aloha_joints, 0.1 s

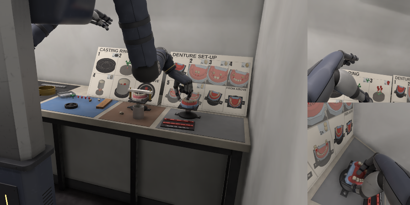R joints 14 9 -7 82 -30 -97 95, 496 -365 86, 4 -6 -100, -5 -100 6, 14, tips 15 27 124, 15 67 125, 6 44 70, -10 41 64, -21 39 57. L joints 16 13 -21 122 16 -56 60, 561 36 395, 39 -74 -55, -92 -26 -29, 96, tips 15 12 123, 21 -106 124, 4 -106 125, -13 -107 122, -28 -104 102. Torso joints 929. Base. Camera -594 -497 410, 92 23 -31, 25 -97 3
[0.287, 0.221, -0.370, 2.124, 0.272, -0.983, 1.050, 1.00, 0.015, 0.012, 0.123, 0.021, -0.106, 0.124, 0.004, -0.106, 0.125, -0.013, -0.107, 0.122, -0.028, -0.104, 0.102, 0.248, 0.160, -0.126, 1.430, -0.526, -1.699, 1.651, 0.14, 0.015, 0.027, 0.124, 0.015, 0.067, 0.125, 0.006, 0.044, 0.070, -0.010, 0.041, 0.064, -0.021, 0.039, 0.057, 0.929, 0.000, 0.000, 0.000]

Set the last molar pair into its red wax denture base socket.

[0.287, 0.221, -0.370, 2.124, 0.272, -0.983, 1.050, 1.00, 0.015, 0.012, 0.123, 0.021, -0.106, 0.124, 0.004, -0.106, 0.125, -0.013, -0.107, 0.122, -0.028, -0.104, 0.102, 0.249, 0.161, -0.125, 1.447, -0.526, -1.714, 1.640, 0.14, 0.015, 0.026, 0.124, 0.015, 0.067, 0.125, 0.007, 0.043, 0.071, -0.010, 0.041, 0.066, -0.021, 0.039, 0.060, 0.929, 0.000, 0.000, 0.000]
